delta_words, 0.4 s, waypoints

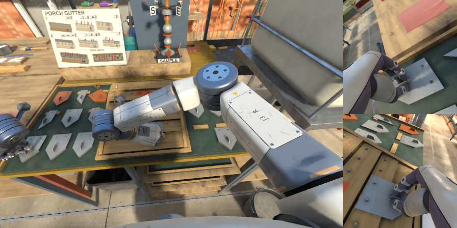R -73 494 308, 4 94 33, 100 -4 -1, 4, tips 15 36 124, 25 55 126, 7 56 125, -10 43 56, -22 41 51. L -592 517 257, -6 99 14, 99 4 10, 6, tips 15 -36 124, 24 -58 125, 6 -56 125, -10 -40 66, -21 -39 59. Base. Camera 558, 0 76 65, 100 0 0

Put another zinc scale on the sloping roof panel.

R right 29 up 34 away 17 tipaway 0 open 16t500493500i499510499m500509500r500497507l500498505 L down 1 tipnear 1 close 6t500495500i500507500m500501500l500500500 B500500500
